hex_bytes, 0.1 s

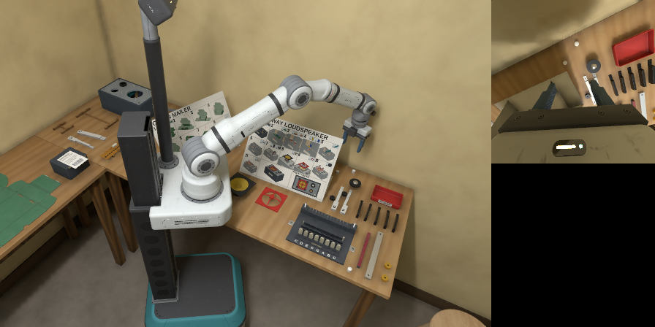R 529 1006 1230, 1 100 1, 69 0 -72, 68. Base. Camera 2012, 3 68 73, 100 -5 0

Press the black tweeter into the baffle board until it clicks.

7FA8B28ED8017E77C060C800800800
